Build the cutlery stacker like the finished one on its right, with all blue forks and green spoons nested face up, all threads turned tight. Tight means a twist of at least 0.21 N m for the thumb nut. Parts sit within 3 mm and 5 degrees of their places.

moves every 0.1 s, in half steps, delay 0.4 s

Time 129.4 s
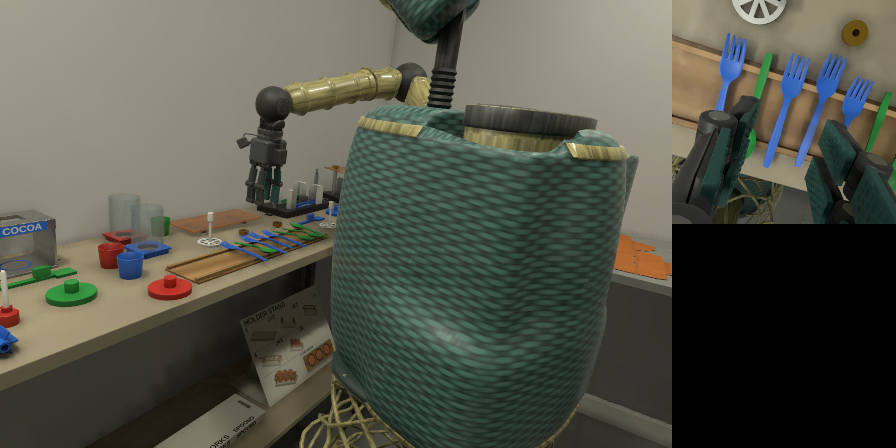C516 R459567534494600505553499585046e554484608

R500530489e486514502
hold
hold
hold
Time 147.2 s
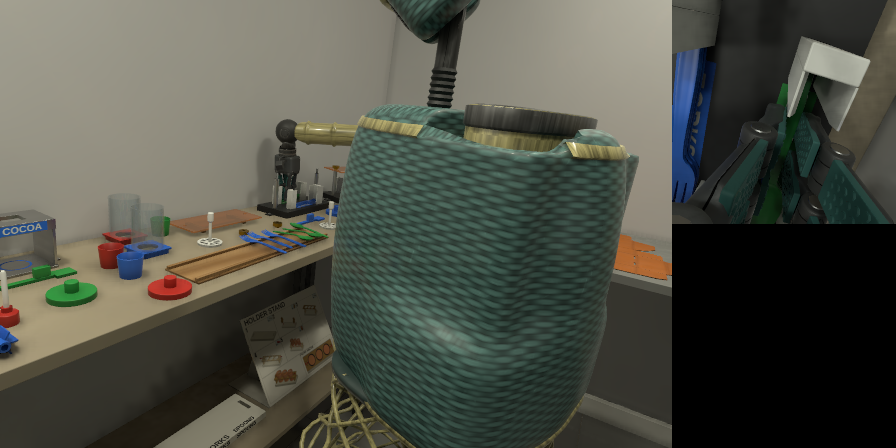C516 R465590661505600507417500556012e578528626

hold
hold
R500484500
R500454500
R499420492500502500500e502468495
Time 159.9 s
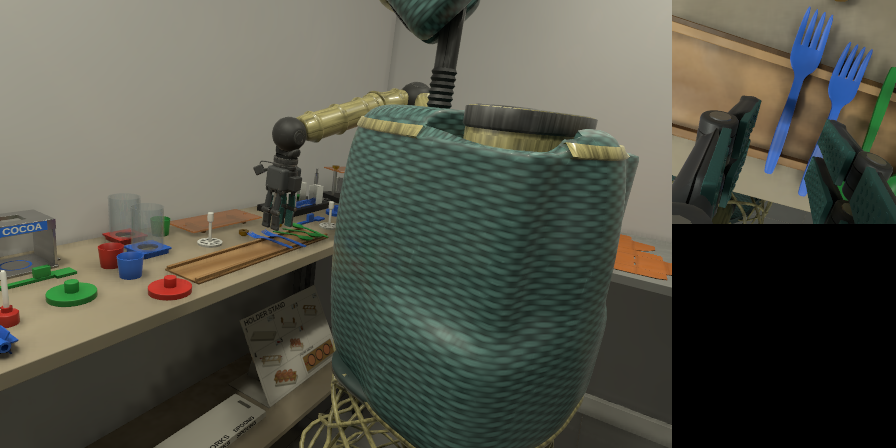C516 R469583544493600504554500584046e563496616

R500528500e490518502
hold
hold
hold
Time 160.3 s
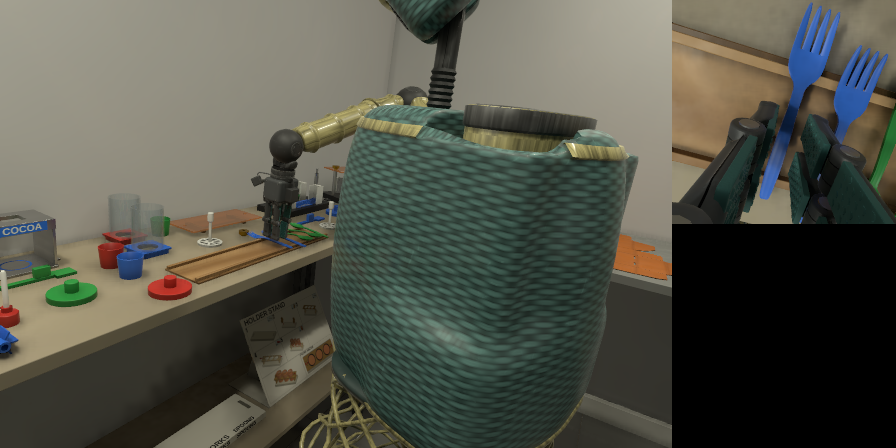C516 R468592545494600504554500584021e560500617

R500500500500500500486
hold
hold
hold
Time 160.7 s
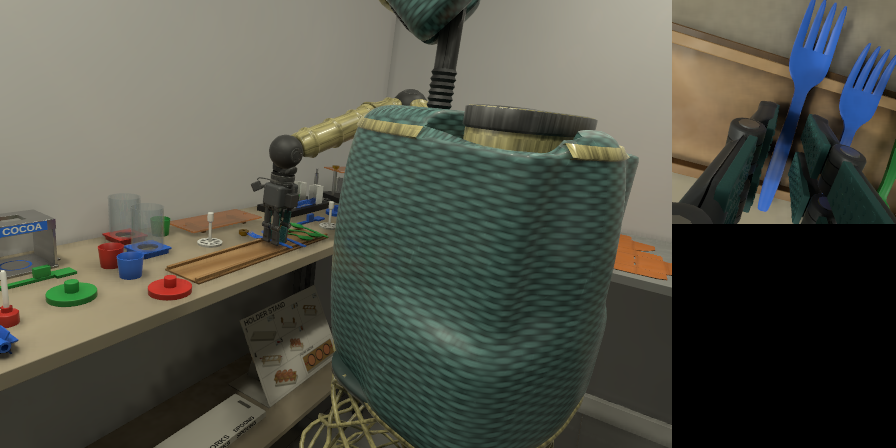C516 R468594545494600504554500584021e559502617

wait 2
R500500500500500500504
hold
R500494500
R500472506
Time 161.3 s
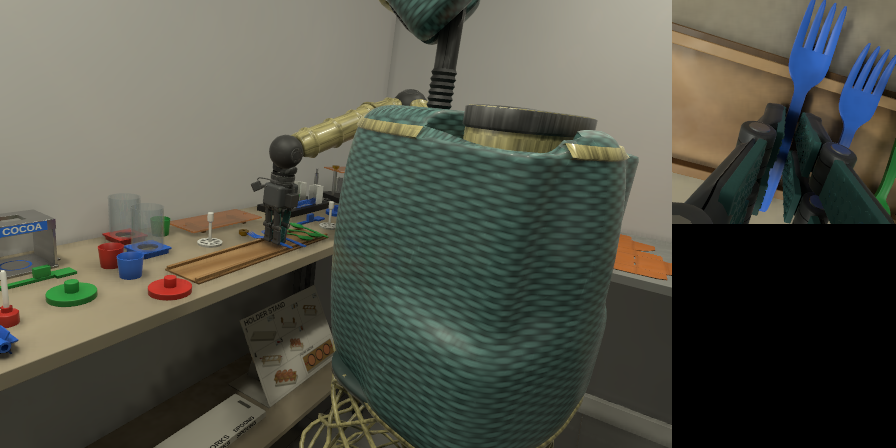C516 R468594545494600504554500584011e559502617

R501446519500504500500e529478497
R504428546497516499500e558478504
R507424575496528500500e575480504
R509430596494540500500e584486505
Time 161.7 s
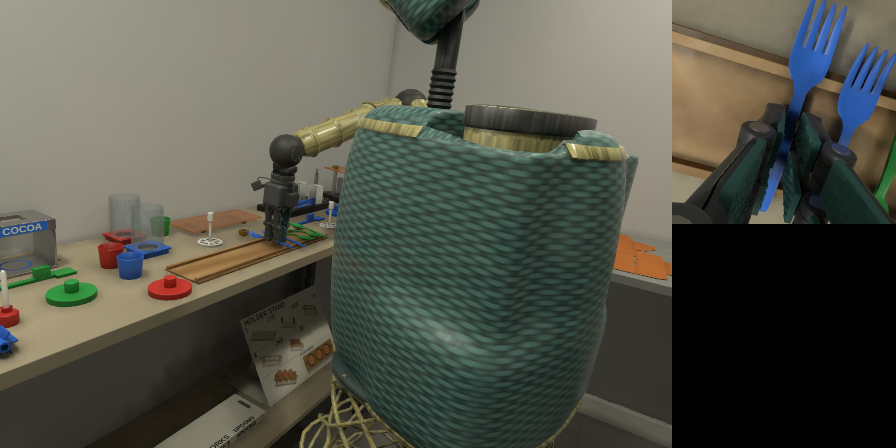C516 R468593545494600504554500584011e560502617

R509440602494548500500e581492504
R510448608494552500500e574496502
R510458610493554499500e565500501
R510466615491558499500e558504500
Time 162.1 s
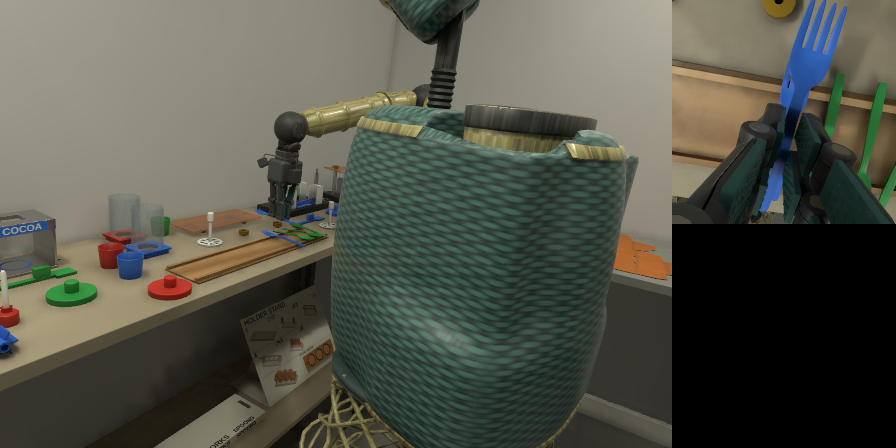C516 R470578557494600502566502575011e571497618

R509472617493558499500e552506500
R511476617493558499500e543506500
R511484617493560499500e532506500
R510490619492560497500e524508501
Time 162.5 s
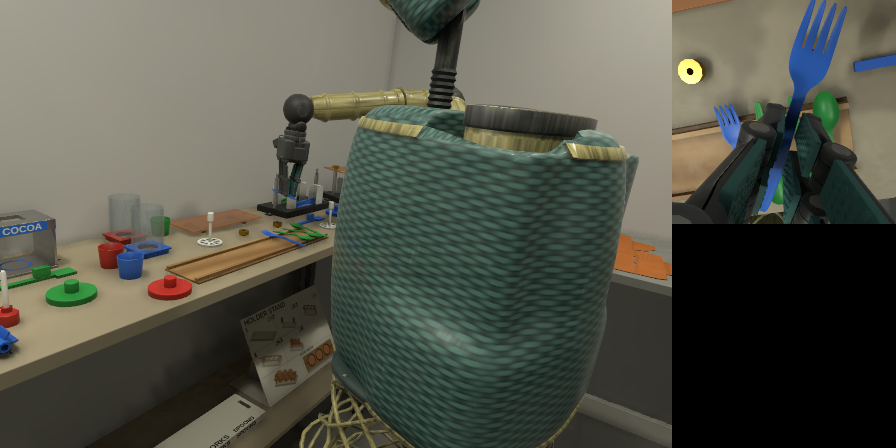C516 R472567581494600498590506543011e588497618

R511496621492556497500e516508502
R511504621494554496500e510510503
R512508618494552496500e502512504
R510518615494548496500e494516507
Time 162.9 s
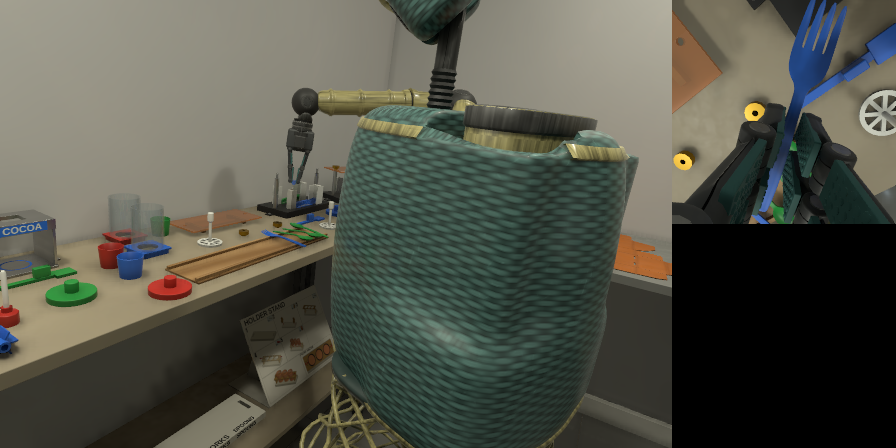C516 R475562607493600494600507498011e598498618

R508524609496542495500e488516507
R507528586498526496500e485514506
R503524559e489512505
R501514528502502499500e495512504
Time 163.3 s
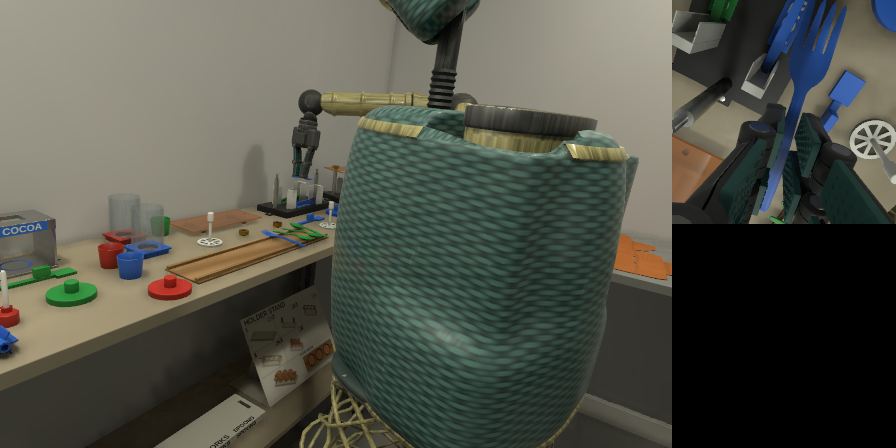C516 R478563634493599490591502459011e600501619

R499504507e498504501
hold
hold
hold
